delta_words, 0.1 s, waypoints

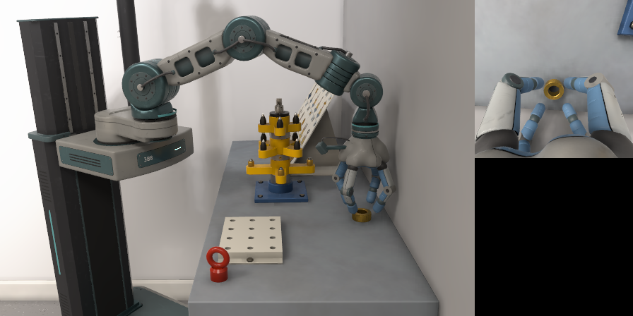R 274 437 1058, 0 100 0, 70 0 72, 57, tips 0 -38 158, 38 0 158, 0 38 158, -38 0 158. Base. Camera 482, -1 29 96, 100 4 0

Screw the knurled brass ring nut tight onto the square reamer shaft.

R right 1 down 17 near 1 tipaway 0 open 1t500500500i500500500m500500500r500500500 B500500500
